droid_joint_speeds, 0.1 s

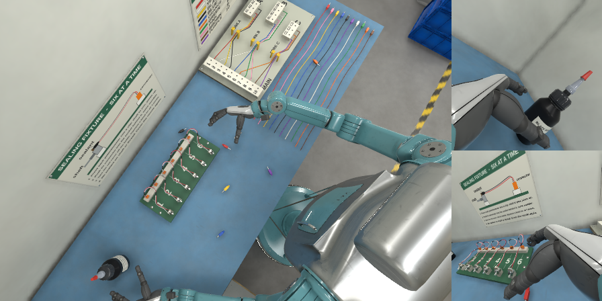R joints 39 11 -36 74 71 -42 22, 554 43 112, -18 85 -50, 98 20 0, 96, tips 15 -12 123, 21 105 124, 4 106 126. L joints -8 17 41 81 4 5 106, 397 653 86, 100 6 -6, 6 -100 0, 96, tips 15 12 123, 21 -101 126, 4 -107 125. Torso joints 330. Base. Camera 341 228 1139, 15 -14 -98, -68 -73 0

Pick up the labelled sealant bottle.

[0.00, 0.00, 0.00, 0.00, 0.00, 0.00, 0.00, 0.00, 0.000, 0.000, 0.000, 0.000, 0.000, 0.000, 0.000, 0.000, 0.000, 0.57, 0.06, -0.13, -0.62, -0.09, 0.16, -0.21, 0.00, 0.000, 0.000, 0.000, 0.000, 0.000, 0.000, 0.000, 0.000, 0.000, 0.000, 0.000, 0.000, 0.00]
